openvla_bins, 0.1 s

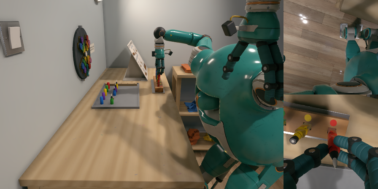R 107 -140 1261, 1 93 36, 23 34 -91, 6, tips 0 -11 145, 12 12 146, -12 13 146. L 237 -27 452, 0 94 35, -25 -34 91, 126, tips 0 75 145, 12 -74 147, -12 -74 147. Base. Camera 441, 0 -94 -35

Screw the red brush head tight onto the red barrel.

128 128 128 130 166 142 0 128 128 128 128 128 128 128 128 128 128 128 128 128 128 128 255 128 128 128 128 128 128 128 128 128 128 128 128
